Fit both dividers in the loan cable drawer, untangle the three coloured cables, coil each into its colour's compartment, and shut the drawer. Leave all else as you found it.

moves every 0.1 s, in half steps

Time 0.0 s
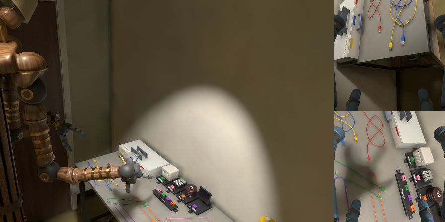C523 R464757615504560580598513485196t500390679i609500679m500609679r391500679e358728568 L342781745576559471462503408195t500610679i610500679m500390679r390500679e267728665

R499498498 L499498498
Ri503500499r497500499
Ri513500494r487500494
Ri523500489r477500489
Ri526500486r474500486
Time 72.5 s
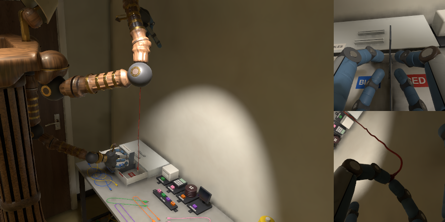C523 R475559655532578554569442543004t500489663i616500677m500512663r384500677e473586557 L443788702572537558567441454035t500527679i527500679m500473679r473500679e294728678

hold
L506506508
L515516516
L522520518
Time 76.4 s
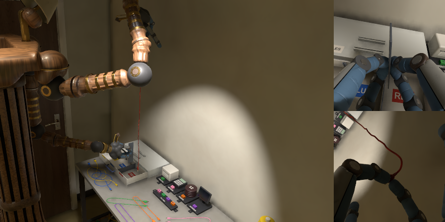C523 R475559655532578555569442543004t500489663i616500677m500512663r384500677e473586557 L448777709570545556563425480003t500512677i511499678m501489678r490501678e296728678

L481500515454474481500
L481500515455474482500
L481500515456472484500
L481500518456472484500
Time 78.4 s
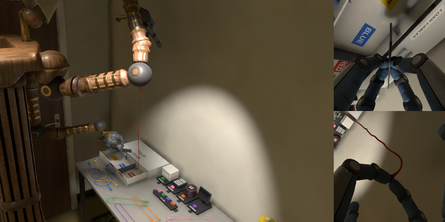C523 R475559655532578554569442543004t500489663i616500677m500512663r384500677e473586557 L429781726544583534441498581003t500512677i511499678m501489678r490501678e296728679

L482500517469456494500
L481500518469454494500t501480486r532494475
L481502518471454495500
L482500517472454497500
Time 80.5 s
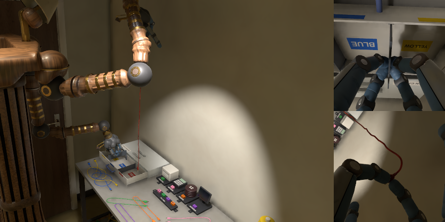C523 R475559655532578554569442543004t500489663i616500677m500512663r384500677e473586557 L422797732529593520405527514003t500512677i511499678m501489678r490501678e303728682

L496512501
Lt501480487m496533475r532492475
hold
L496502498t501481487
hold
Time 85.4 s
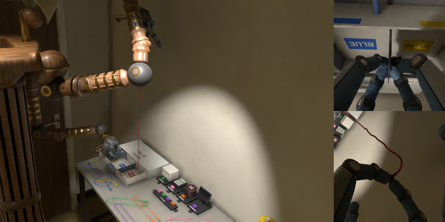C523 R475559655532578554569442543004t500489663i616500677m500512663r384500677e473586557 L422798732536589526407533517003t500511677i510499678m501488678r490500678e297728679

Lt502483489i466508473r532488475
Lt502483489
L496502498t502483489
Lt502483489
L496502498502498499500t502483489
Lt502483489r533488474
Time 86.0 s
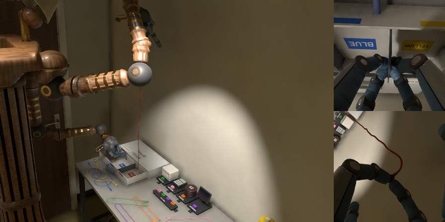C523 R475559655532578554569442543004t500489663i616500677m500512663r384500677e473586557 L422798732536589527407533516003t500511677i510499678m501488678r490500678e297728679

L496502498t502483489
Lt502483489
Lt502483489m494536472
Lt502483489
Lt502483489
L496502498t502483489
L497500500t502483489m493536472
L498494501497500502500t502483489
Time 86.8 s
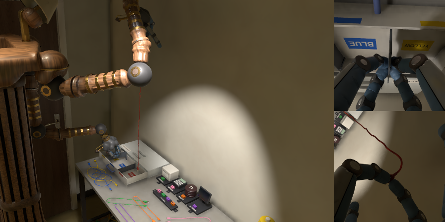C523 R475559655532578554569442543004t500489663i616500677m500512663r384500677e473586557 L422798732535590526407532516003t500511677i510499678m501488678r490500678e298728679

L498486501495502507500t502483489
L500488503t502483489
L501496504t502483489
L498504501502500496500t502483489r533487474
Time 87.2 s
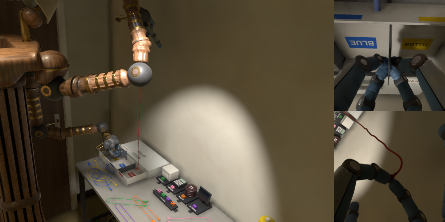C523 R475559655532578554569442543004t500489663i616500677m500512663r384500677e473586557 L422797733534591525406530516003t500511677i510499678m501489678r490500678e300728681

L494508499504500492500t502483489
L493512498505500493500t502483489
L493512498t502483489
L496508498t502483489
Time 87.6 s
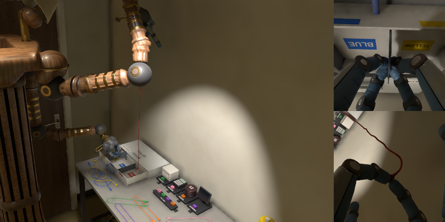C523 R474559655532578555569442543004t500489663i616500677m500512663r384500677e473586557 L422799732537589527407533517003t500511677i510499678m501488678r490500678e297728679

Lt502484489
Lt502483489
Lt502483489
Lt502483489i465508472
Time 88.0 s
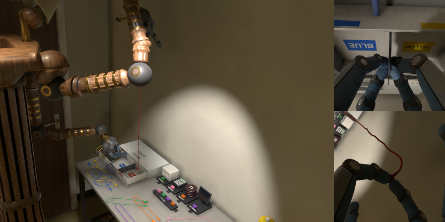C523 R475559655532578554569442543004t500489663i616500677m500512663r384500677e473586557 L422799732537589527407533517003t500511677i510499678m501489678r490500678e297728679

Lt502483489
Lt502483490
Lt502483490
L497500500t502483489m493536471r533486474
L497508500t502483489
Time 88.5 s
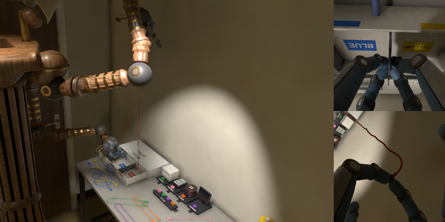C523 R475559655532578554569442543004t500489663i616500677m500512663r384500677e473586557 L422800732537589527407533517003t500511678i510499678m501489678r490500678e297728679

L497518500t502483489
L497524500t502484489i465509472
L497526500t502484489
L497526500t502484489
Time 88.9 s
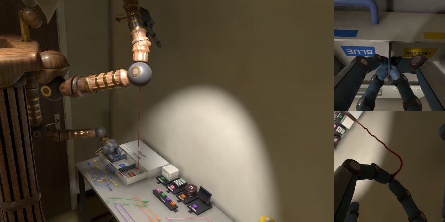C523 R475559655532578554569442543004t500489663i616500677m500512663r384500677e473586557 L422805732537589527407533517003t500511678i510499678m501489678r490500678e298728679

L496524501t502483489
L497514500t502484489
L497504500t502484489
Lt502484489
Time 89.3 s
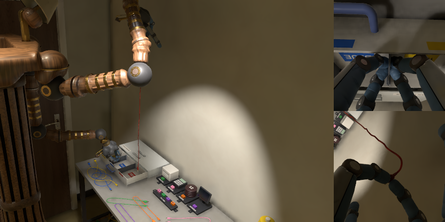C523 R475559655532578554569442543004t500489663i616500677m500512663r384500677e473586557 L422808732537589527407533517003t500511677i510499678m501489678r490500678e298728680

Lt502484490
Lt502485491i468504475m497533475r532491475
Lt501493496i485504490m496516490r514496491
Lt500501500i500501500m499500500r500499500
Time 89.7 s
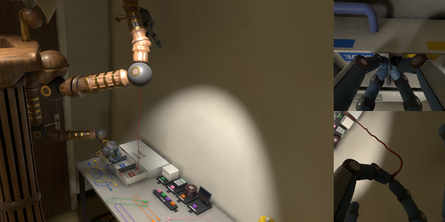C523 R475559655532578554569442543004t500489663i616500677m500512663r384500677e473586557 L422808732537589527407533517004t500512678i511499678m501488678r490501678e298728680

Li501500500m500499500r499500500
Lt500501500i501500500m500499500r498499500
Lt500501499i501500499m499499499r498499499
Lt500503499i502500499m499497499r497499499
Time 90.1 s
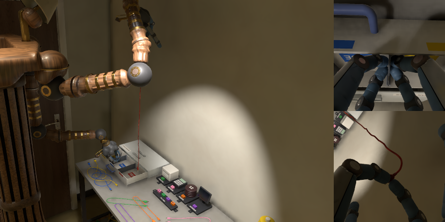C523 R475559655532578554569442543004t500489663i616500677m500512663r384500677e473586557 L422808732537589527407533517009t500514678i514499678m501485679r487501678e298728680

Lt500503499i503501499r497499500
Lt500503499r497499500
Lt500503500i501500500m500499500r499500500
L494500499
Lt500502501
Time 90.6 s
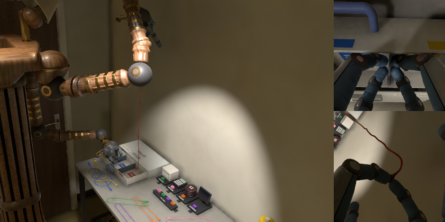C523 R475559655532578554569442543004t500489663i616500677m500512663r384500677e473586557 L422808732536589527407533517014t500517677i516499678m501483678r484500678e298728680

Lt500503503i503501501m499498501r497500501
Lt500501500i497501498m499504498r503500498
Lt500502502i503501501m500498501r497500501
hold
R494498502499496498500e499500496 L494494499
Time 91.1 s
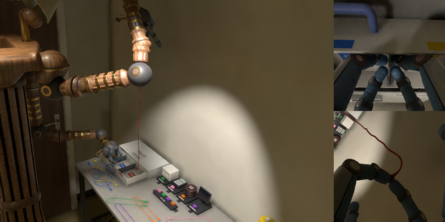C523 R475559655531578555569442543004t500489663i616500677m500512663r384500677e473586557 L422808732536589527407533517016t500518679i518500678m500482679r482500678e298728680

R492498503496492495500e495492491 L496488501
R490498503495488491500e491486482 L497484500t500501501
R490500503494484489500e486480473 L497482500
R489500506493480488500e483476472 L497480500t500499500
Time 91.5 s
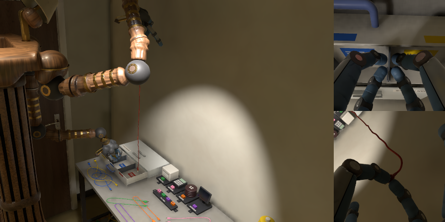C523 R474559656531578554560440553004t500489663i616500677m500512663r384500677e470582553 L421805732537589527407533517018t500519680i519500679m500481679r481500679e298728679

R488500507492476486500e483476475 L498478501t500499499
R487502510489474483500e480472472 L498474501
R487500510488470482500e475466469 L498468501
R485500510487466480500e483478482 L496468501
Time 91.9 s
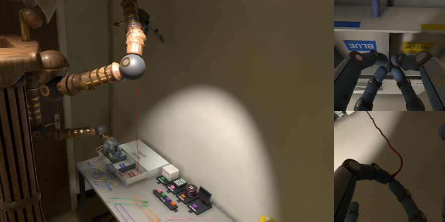C523 R472560658530579554538438569004t500489663i616500677m500512663r384500677e465575546 L422799732537589527407533517017t500518679i519500679m500481679r481500679e297728679

R485502510485462478500e501498504 L497468500t500502500i501500500m500499500r499500500
R484502512486460476500 L494468499499502498500t500507500i507500500m500493500r493500500
R486502514484458474500 L490470500498504497500t500511500i510500500m500489500r490500500
R484504515483456472500 L484472500498504497500
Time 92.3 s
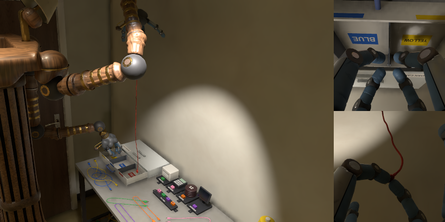C523 R470561660528580554501444583004t500489663i616500677m500512663r384500677e467575548 L420792732538589525408534518033t500527679i525500678m500474679r475500678e295728678

R481502515483456472500e510506523 L483470498498506497500
R480502513484456474500e496488501 L482472497496508495500t500501500
R482502512484456474500e492484496 L479476496495508494500r499500500
R480502511484454474500e502496512 L473480496495510494500
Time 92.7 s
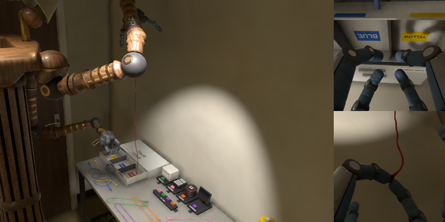C523 R466562663526580553462458582004t500489663i616500677m500512663r384500677e466574550 L417786730543588520411539523039t500529679i529500679m500470679r471500679e291728676

R482502512484454474500e510508523 L467488493494514492500
R486504514484454474500e514512527 L468494495494516489500
R485504517486456473500e514512527 L468494495494514489500
R482502517486456473500e505500516 L467494493494514489500
